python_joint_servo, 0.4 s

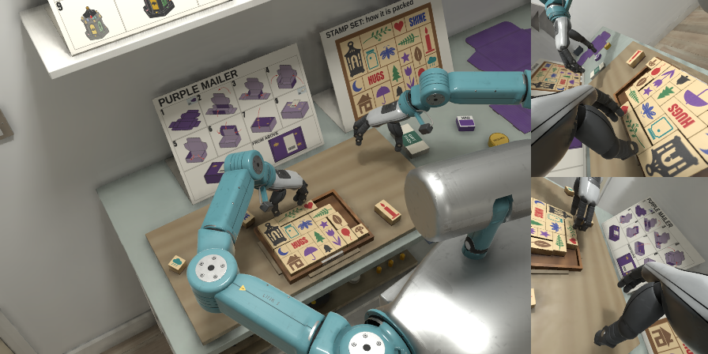R joints 114 63 -102 111 86 -52 16, 534 -240 136, 0 0 -100, 82 57 0, 84, tips 15 -3 124, 21 96 125, 4 96 125. L joints 96 25 -86 77 110 -64 -47, 551 42 88, 1 2 -100, 5 100 2, 50, tips 15 -14 125, 21 -80 126, 4 -79 125. Torso joints 230. Base. Camera -127 547 1182, 55 -36 -76, -60 -80 -5
right.servo_j([1.996, 1.104, -1.773, 1.943, 1.502, -0.909, 0.276])
right.gripper.move(0.084)
right.move_thumb(0.015, -0.003, 0.124)
right.move_index(0.021, 0.096, 0.125)
right.move_middle(0.004, 0.096, 0.125)
left.servo_j([1.683, 0.435, -1.506, 1.341, 1.922, -1.122, -0.814])
left.gripper.move(0.050)
left.move_thumb(0.015, -0.014, 0.125)
left.move_index(0.021, -0.080, 0.126)
left.move_middle(0.004, -0.079, 0.125)
torso.move(0.230)
base.move(0.000, 0.000, 0.000)

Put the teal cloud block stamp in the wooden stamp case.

right.servo_j([1.992, 1.102, -1.775, 1.941, 1.499, -0.906, 0.277])
left.servo_j([1.656, 0.692, -1.479, 1.364, 1.971, -1.136, -0.887])
left.move_thumb(0.015, -0.015, 0.125)
torso.move(0.231)
